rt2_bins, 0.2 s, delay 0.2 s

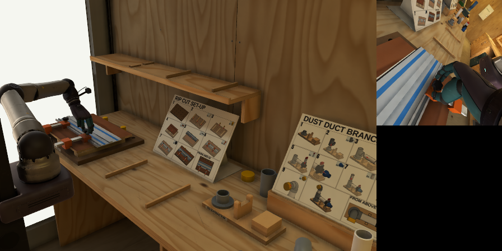R 436 382 103, 0 -1 -100, 8 -100 1, 35, tips 14 21 125, 24 71 126, 6 70 125, -10 41 63, -21 40 57. Base. Camera -333 -1229 811, 62 69 -37, 74 -67 -1

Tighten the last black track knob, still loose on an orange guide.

0 127 129 128 129 127 212 138 128 128 128 128 128 128 128 128 128 128 128 129 128 128 128 128 128 128
